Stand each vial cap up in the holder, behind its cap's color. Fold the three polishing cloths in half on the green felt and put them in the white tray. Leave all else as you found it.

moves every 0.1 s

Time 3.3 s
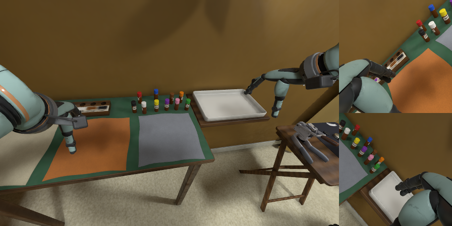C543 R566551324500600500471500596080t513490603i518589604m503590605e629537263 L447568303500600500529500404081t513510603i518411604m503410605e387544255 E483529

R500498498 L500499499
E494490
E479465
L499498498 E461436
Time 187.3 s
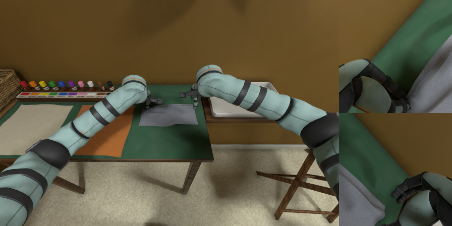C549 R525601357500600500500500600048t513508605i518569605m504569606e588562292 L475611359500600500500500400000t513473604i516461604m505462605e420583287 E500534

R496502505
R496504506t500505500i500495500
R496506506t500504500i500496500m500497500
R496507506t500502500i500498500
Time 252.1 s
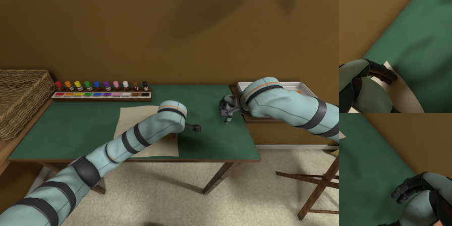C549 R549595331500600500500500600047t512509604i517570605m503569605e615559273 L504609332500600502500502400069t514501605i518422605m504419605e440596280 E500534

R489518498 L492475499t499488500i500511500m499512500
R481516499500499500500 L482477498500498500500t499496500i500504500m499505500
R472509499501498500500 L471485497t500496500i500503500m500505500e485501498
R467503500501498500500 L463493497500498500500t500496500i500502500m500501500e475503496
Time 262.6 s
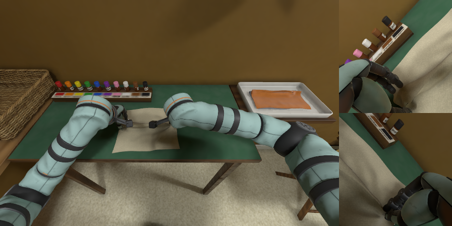C549 R502605332500600501492499600000t510534604i518539604m504545604e577572293 L454605330500600501507501400034t511484604i520438606m503436605e408600266 E500534

L504502500t501501501i499497500
L503503500
L502504500t501500501i499500500
L501505499
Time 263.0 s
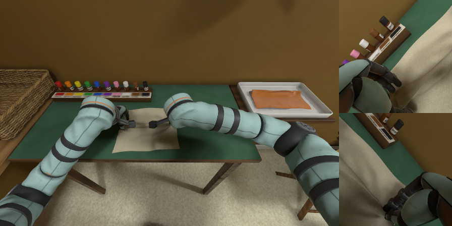C549 R502606332500600501492499600000t510534604i518539604m504545604e577572293 L456607331500600501508501400038t512486604i519435606m503435605e408601265 E500534

L500505498
L500505499
L500503499
L500500499
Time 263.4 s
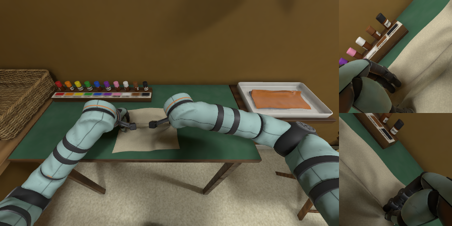C549 R502606332500600501492499600000t510534604i518539604m504545604e577572293 L456609331500600501507501400037t512485605i518436605m503435605e408601264 E500534

hold
hold
L501500499
L501502499500500501500
L501502499
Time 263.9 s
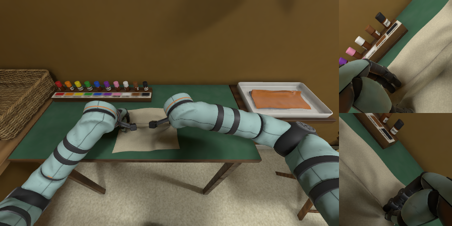C549 R502606332500600501492499600000t510534604i518539604m504545604e577572293 L456610331500600501508501400037t512485605i518436605m503435605e408602264 E500534

L501501499
L500500499
L500500499
hold
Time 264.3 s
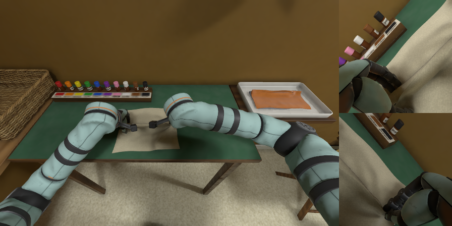C549 R502606332500600501492499600000t510534604i518539604m504545604e577572293 L456611331499600501507501400037t512485605i518436605m503435605e408602263 E500534

L501500499
hold
L500499499
R500498499 Lt501500500
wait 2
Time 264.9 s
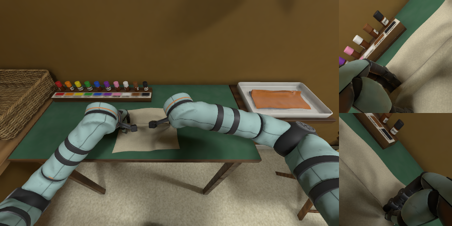C549 R502605332500600501492499600000t510534604i518539604m504545604e576572293 L456611331499600501507501400037t512485605i518436605m503435605e408602263 E500534

hold
L501500499t500495500i500505500m500505500
hold
Li500505500m500505500
Lt501494500i500506500m500505500
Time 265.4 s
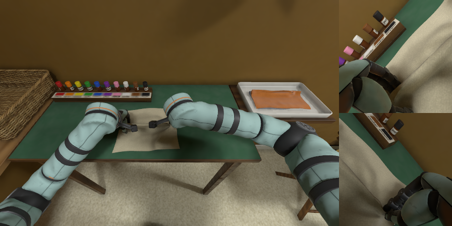C549 R502605332500600501492499600000t510534604i518539604m504545604e576572293 L456611331499600501507501400031t512484605i518441605m503440605e408602264 E500534

Li500506500m500505500
Lt501498500i500506500m500505500
L500501500i500506500m500505500
Li500506500m500505500
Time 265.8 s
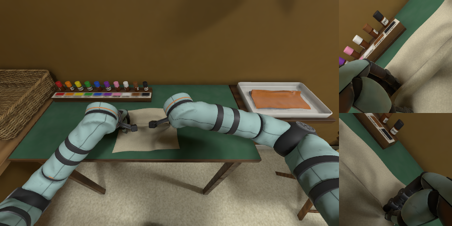C549 R501605333500600501492499600000t510534604i518539604m504545604e576572293 L456611331499600501507501400026t512485605i518447606m503446605e408602264 E500534

L500500499i500507500m500505500
Li500508499m500505500
Li499503499m500505500
Lm500506500
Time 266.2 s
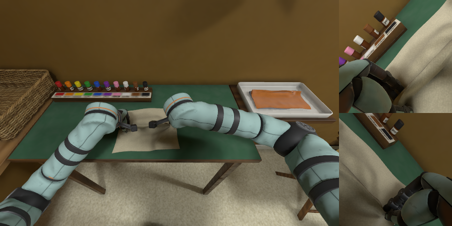C549 R501606332500600501492499600000t510534604i518539604m504545604e576572293 L456611331500600501508501400020t513483605i518449606m503452606e408602263 E500534

L501501498500500500500m500506500
L500500498m500506500
Lm501507499
Lt501490498i500506498m501504498
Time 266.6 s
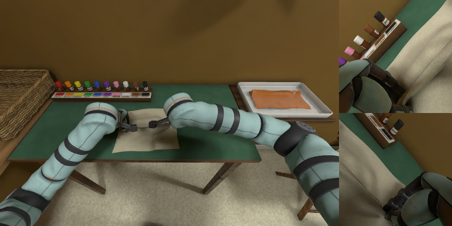C549 R501605332500600501492499600000t510534604i518539604m504545604e576572293 L455611331499600502508502400016t513482605i517451606m503456606e408602263 E500534

L501501498t501483497i500510497m501505497
L501501498t502479494i499513495m500506496
hold
Lt501487496m500505498
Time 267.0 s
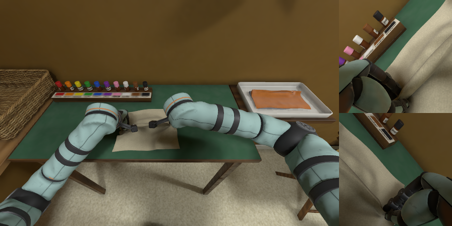C549 R501605332500600501492499600000t510534604i518539604m504545604e576572293 L456612331499600501508501400000t513471603i516458603m503459604e408602263 E500534

L500500499i500507497
Li500508497
L500501499t501486495i500509497m501506497
hold
Lm501507498
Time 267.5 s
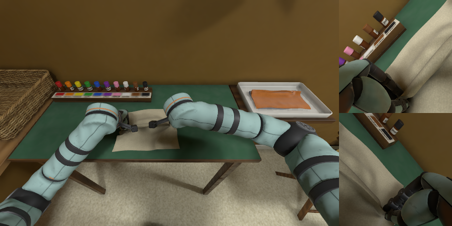C549 R501605332500600501492499600000t510534604i518539604m504545604e576572293 L456612331500600502508502400000t513472604i516459604m503460605e408602263 E500534

hold
Lt502485495i501509497
Lt502484495m501507497
L499501498i500510496
Lt501482494m501507497
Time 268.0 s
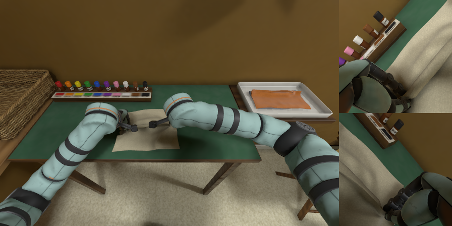C549 R501605332500600501492499600000t510534604i518539604m504545604e576572293 L456611331500600502508502400000t515472604i520460604m502462605e408602263 E500534

hold
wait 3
R500497499 L500499498
R500495499 L500497498
R501493498 L500494498
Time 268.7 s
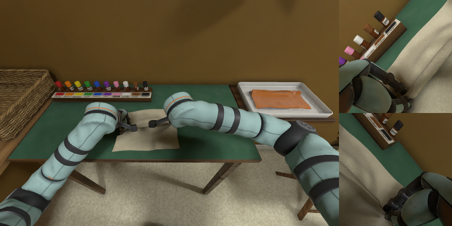C549 R502604332500600501492499600000t510534604i518539604m504545604e576572293 L456611331500600501508501400000t516473604i521461604m502462605e408602263 E500534

R501491497 L501490498i495508496
R500489497 L501486497
R500487497 L500484497i496509496
R500485496 L500483497i498511496
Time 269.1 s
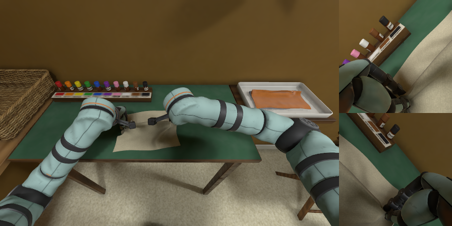C549 R502600331500600501492499600000t510534604i518539604m504545604e576569294 L455605330500600501508501400000t515471604i519460605m502463605e409601265 E500534

R500484495500501500500 L501482496500501500500
R501484493 L500481495t500482494
R501484492500502500500 L500480494500501500500t500481493i497511495
R500485492 L501481493499502500500
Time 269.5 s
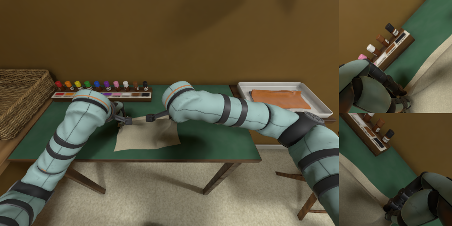C549 R502594329500600501494499600000t510534604i518539604m504545604e576565295 L456598328500600501506501400000t514471604i517460605m503464605e409599268 E500534

R500485492499501500500 L500481493
R501486490499501500500 L500482492500501500500t501481493i500512494e490485509
R501486489500502500500 L500482490500502500500e482477509
R500486489 L500483489499502500500e479473509
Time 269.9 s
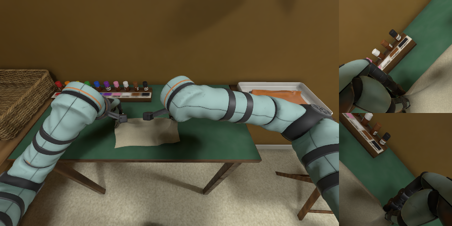C549 R502588325499600501496499600000t510534604i518539604m504545604e576560296 L455591325500600501503501400000t515470604i518459605m503463605e405592272 E500534

R500487488500501500500 L500483489e479471508
R500488488499502499500 L500484488499501500500i498513494e480471506
R501488488 L500485488499502500500e482473504
R501490489500501500500 L500487489e488480503
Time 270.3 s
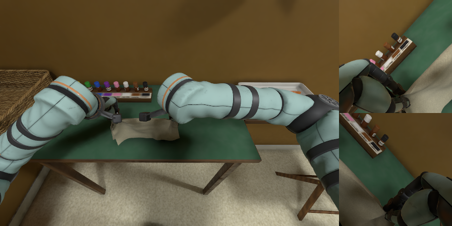C549 R502583320500600500498500600000t510534604i518539604m504545604e576554298 L455585320499600500501500400000t515470604i518459605m503463605e396579275 E500534

R501492491500501500500 L500489490
R501493493 L500491492
R500494494 L501493494500501499500
R500496496 L501495496
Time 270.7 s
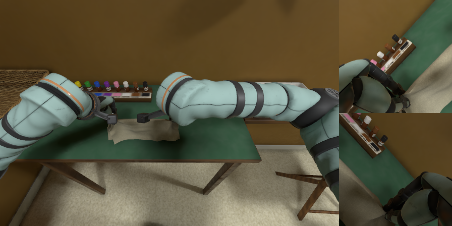C549 R502581318500600500499500600000t510534604i518539604m504545604e576550298 L455582317500600500500500400000t515470604i518459605m503463605e393574275 E500534

R500498498500501500500
hold
hold
hold
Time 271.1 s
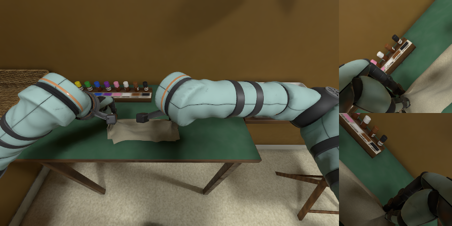C549 R502581318500600500500500600000t510534604i518539604m504545604e576549298 L455582317500600500500500400000t515470604i518459605m503463605e392574275 E500534

hold
hold
hold
hold
